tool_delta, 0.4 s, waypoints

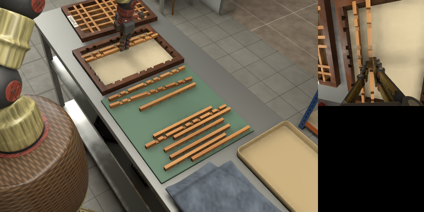R -138 1006 1291, -11 98 18, 53 21 -82, 11. Base. Camera 1056, 2 74 67, 100 -3 0

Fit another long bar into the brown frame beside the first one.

R499503504491499500489 B500500500
